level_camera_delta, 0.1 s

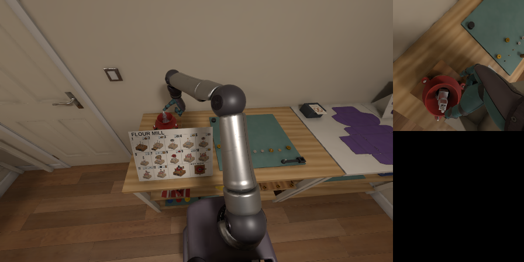R -145 541 614, -60 80 -6, 78 60 19, 65, tips 15 -7 124, 15 102 125, 6 44 74, -10 40 66, -22 40 59. Base. Camera 758, 0 76 65, 100 0 0

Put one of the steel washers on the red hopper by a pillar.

R538497487509499496482t500514500i500487500m500500500r500500499l500500500 B500500500
